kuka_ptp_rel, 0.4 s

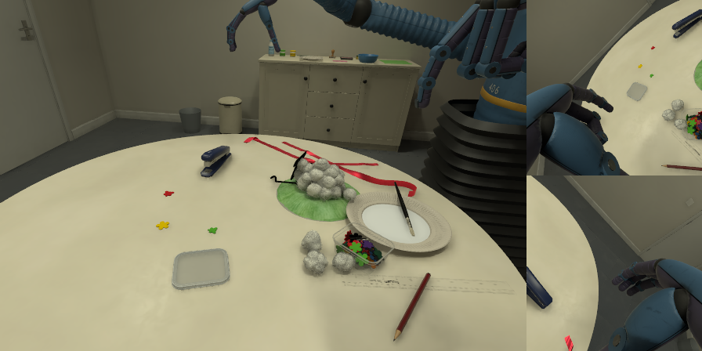R joints 111 10 -82 74 -114 86 -117, 874 127 340, 0 0 -100, 100 0 0, 116, tips 15 -27 139, 23 111 142, 6 111 142, -11 111 137. L joints 5 75 48 110 82 -100 11, 495 708 352, 0 -3 -100, -100 -2 0, 85, tips 15 27 139, 15 -111 142, 6 -34 81, -9 -32 71. Torso joints 238. Camera 692 1078 433, 13 -87 -48, -99 -16 2

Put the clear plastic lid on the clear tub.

R: PTP_REL {A1 -0.28, A2 0.02, A3 -0.12, A4 0.03, A5 -0.08, A6 -0.16, A7 0.06}
L: PTP_REL {A1 5.12, A2 -1.28, A3 -8.29, A4 -2.24, A5 -1.71, A6 3.20, A7 1.42}
L: GRIP(84.9)
SET_torso({t1 2.4})
